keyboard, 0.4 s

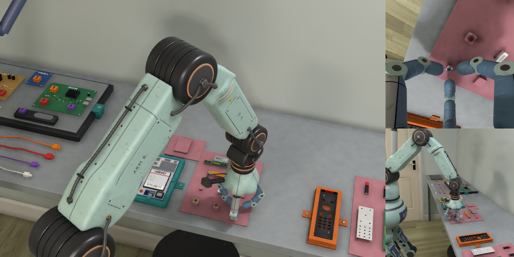R 161 1120 1044, 0 100 0, 27 0 96, 24, tips 0 -19 132, 17 10 132, -18 10 133. Base. Camera 1989, 3 63 77, 100 -4 0

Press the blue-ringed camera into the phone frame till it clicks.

> f5 x5 index -2 -1 -1 middle 2 -1 -1
